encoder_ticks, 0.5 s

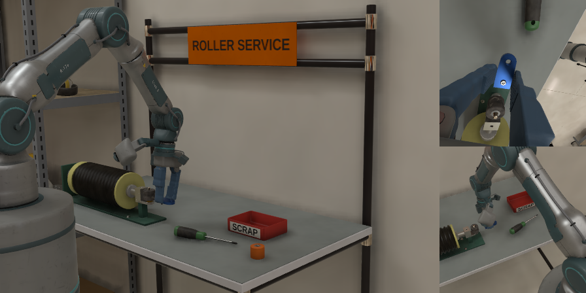R joints 9 53 89 3 47 -80, 599 -82 91, -15 6 -99, -92 35 16, 31. Torso joints 352. Base. Camera -960 -972 573, 90 40 -18, 40 -92 -2
2151,2652,3063,2080,2578,1136,31,352,0,0,2048

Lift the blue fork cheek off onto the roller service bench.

2169,2721,3051,2076,2517,1120,26,353,0,0,2048
